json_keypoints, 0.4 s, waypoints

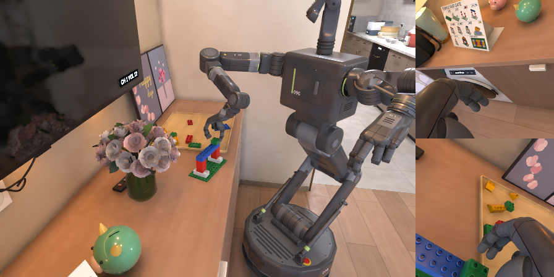R 391 -209 131, 0 0 -100, 42 -91 0, 45, tips 15 17 125, 24 77 125, 7 77 125, -10 41 66, -22 39 59. L 360 420 327, 0 0 -100, -100 0 0, 77, tips 15 0 124, 24 -93 126, 6 -93 125, -10 -40 66, -21 -39 60. Base. Camera 983 671 692, -47 -75 -47, -84 54 0
{"right": {"points": [390.6, -209.1, 251.3, 377.1, -179.9, 131.1, 404.5, -239.1, 131.4], "thumb": [14.8, 16.6, 124.7], "index": [24.1, 76.9, 125.2], "middle": [6.6, 76.8, 125.4], "ring": [-9.7, 40.6, 65.7], "little": [-21.6, 39.4, 59.4]}, "left": {"points": [359.5, 420.6, 447.3, 310.9, 420.0, 327.2, 408.4, 420.1, 327.3], "thumb": [15.1, -0.4, 124.4], "index": [24.0, -92.6, 125.6], "middle": [6.4, -93.1, 125.4], "ring": [-9.9, -40.1, 66.1], "little": [-21.5, -39.5, 59.6]}, "base": [0.0, 0.0, 0.000]}

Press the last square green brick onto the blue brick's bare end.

{"right": {"points": [403.2, -279.2, 288.2, 388.4, -251.0, 168.0, 419.0, -308.6, 168.4], "thumb": [14.7, 16.8, 124.7], "index": [24.0, 77.0, 125.2], "middle": [6.6, 76.6, 125.3], "ring": [-9.7, 41.1, 65.4], "little": [-21.2, 39.4, 58.8]}, "left": {"points": [359.3, 420.5, 447.4, 310.9, 420.0, 327.3, 408.1, 420.1, 327.5], "thumb": [15.2, 0.0, 124.5], "index": [24.2, -93.2, 125.6], "middle": [6.4, -93.3, 125.4], "ring": [-9.9, -40.2, 65.4], "little": [-21.0, -39.5, 59.3]}}
